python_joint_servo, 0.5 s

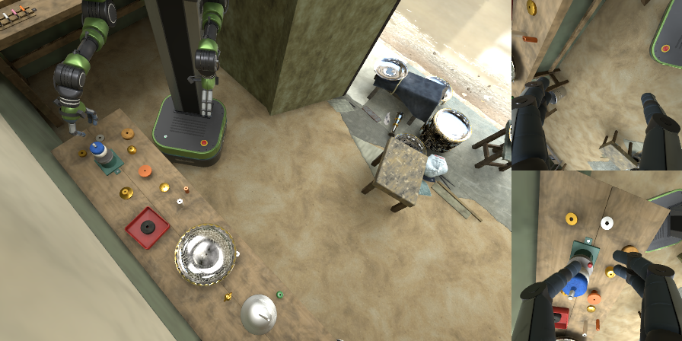R joints -5 3 96 -14 -62 -158, 550 -201 177, 0 0 -100, -97 24 0, 45, tips 0 -31 145, 12 31 146, -12 31 146. L joints 6 -26 120 0 -109 0, 328 246 158, 43 4 -90, -90 -9 -43, 126, tips 0 75 145, 12 -74 147, -12 -74 147. Torso joints 813. Base. Camera 1081 471 1226, -41 2 -91, -14 99 9
right.servo_j([-0.090, 0.056, 1.678, -0.240, -1.075, -2.764])
right.gripper.move(0.045)
right.move_thumb(0.000, -0.031, 0.145)
right.move_index(0.012, 0.031, 0.146)
right.move_middle(-0.012, 0.031, 0.146)
left.servo_j([0.104, -0.448, 2.097, 0.000, -1.899, -0.006])
left.gripper.move(0.126)
left.move_thumb(0.000, 0.075, 0.145)
left.move_index(0.012, -0.074, 0.147)
left.move_middle(-0.012, -0.074, 0.147)
torso.move(0.813)
base.move(0.000, 0.000, 0.000)

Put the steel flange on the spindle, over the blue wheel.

right.servo_j([-0.042, -0.024, 1.461, -0.351, -0.816, -2.574])
right.move_thumb(0.000, -0.032, 0.145)
right.move_index(0.012, 0.030, 0.146)
